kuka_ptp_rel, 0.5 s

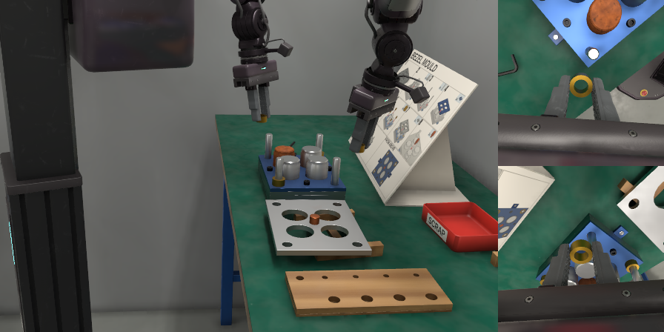R joints 93 28 -109 88 -66 12 36, 494 -84 133, -8 18 -98, -91 -41 0, 26. L joints 101 56 -120 122 -57 -6 87, 401 175 133, 9 -18 -98, -91 -42 0, 26. Torso joints 771. Base. Camera -191 -940 488, 42 83 -36, 90 -44 4

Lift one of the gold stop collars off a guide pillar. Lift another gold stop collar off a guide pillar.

R: PTP_REL {A1 -8.49, A2 -4.15, A3 -5.49, A4 -9.55, A5 9.02, A6 -2.36, A7 -4.58}
R: GRIP(23.4)
L: PTP_REL {A1 -12.25, A2 -4.05, A3 -4.07, A4 -9.61, A5 12.13, A6 -6.11, A7 -8.11}
L: GRIP(22.7)
SET_torso({t1 -1.1})
